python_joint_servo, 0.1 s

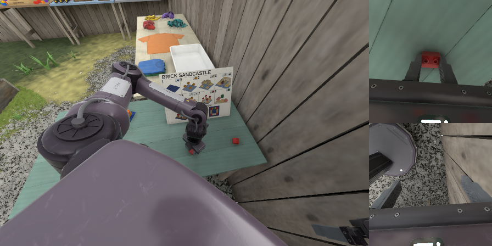R joints 159 67 -138 141 -84 28 110, 315 -267 285, 0 0 -100, 70 -71 0, 110. L joints 72 50 -103 118 -71 -23 -33, 341 177 20, 0 0 -100, -14 -99 0, 30. Torso joints 700. Base. Head 39 55. Camera 110 45 660, 44 36 -82, 63 -78 0
right.servo_j([2.781, 1.164, -2.413, 2.460, -1.462, 0.490, 1.924])
right.gripper.move(0.110)
left.servo_j([1.257, 0.867, -1.797, 2.053, -1.242, -0.394, -0.569])
left.gripper.move(0.030)
torso.move(0.700)
base.move(0.000, 0.000, 0.000)
head.move(0.684, 0.967)

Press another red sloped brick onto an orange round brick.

left.servo_j([1.262, 0.871, -1.793, 2.058, -1.248, -0.389, -0.566])
left.gripper.move(0.000)
head.move(0.682, 0.967)
